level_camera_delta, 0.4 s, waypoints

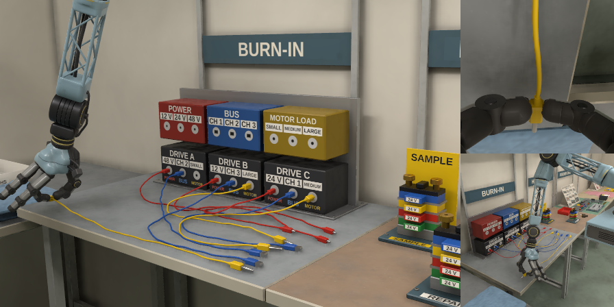R -517 447 1612, -32 93 21, -70 -8 -71, 8, tips 0 -17 157, 30 127 155, 0 14 159, -30 126 156. Camera 1330, -1 20 98, 100 3 0

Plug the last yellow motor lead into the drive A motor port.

R561461517501531501492t500507497i500500500m500488493r500500500
